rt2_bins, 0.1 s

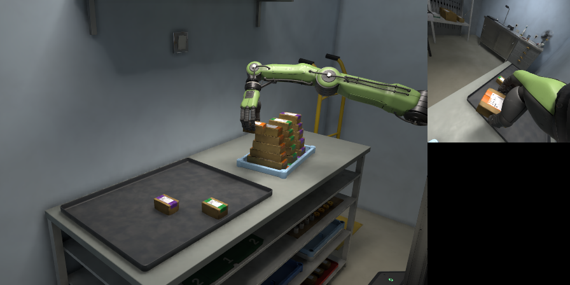R 405 -661 1002, -5 15 -99, 95 32 1, 46, tips 16 14 125, 21 75 126, 4 75 125, -12 74 121. Base. Camera 1545 179 1438, -69 -64 -34, -68 73 2

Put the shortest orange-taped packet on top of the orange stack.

0 123 128 130 128 126 128 171 128 128 128 128 128 128 128 128 128 128 128 128 111 128 122
